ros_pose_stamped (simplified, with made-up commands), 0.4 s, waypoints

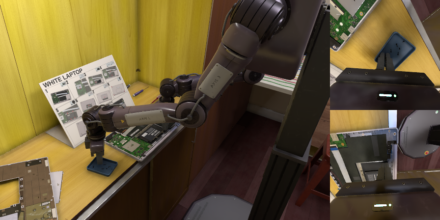R 414 34 788, 0 0 -100, -100 2 0, 0. L 517 362 777, 0 0 -100, -67 74 0, 4. Base. Camera -65 881 1501, 42 -73 -54, -85 -52 5
right_pose: {position: {x: 0.4143, y: 0.0338, z: 0.7880}, orientation: {x: -0.701, y: 0.713, z: 0.002, w: 0.001}}
right_gripper: {position: 0.0000}
left_pose: {position: {x: 0.5165, y: 0.3616, z: 0.7766}, orientation: {x: 0.360, y: -0.933, z: 0.001, w: 0.002}}
left_gripper: {position: 0.0036}
base: {forward: 0.0000, left: 0.0000, turn_left: 0.000}

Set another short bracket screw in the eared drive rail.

right_pose: {position: {x: 0.4142, y: 0.0333, z: 0.7864}, orientation: {x: -0.701, y: 0.713, z: 0.001, w: 0.000}}
right_gripper: {position: 0.0002}
left_pose: {position: {x: 0.5056, y: 0.3610, z: 0.7954}, orientation: {x: 0.360, y: -0.933, z: 0.001, w: 0.002}}
left_gripper: {position: 0.0060}
base: {forward: 0.0001, left: 0.0001, turn_left: 0.000}
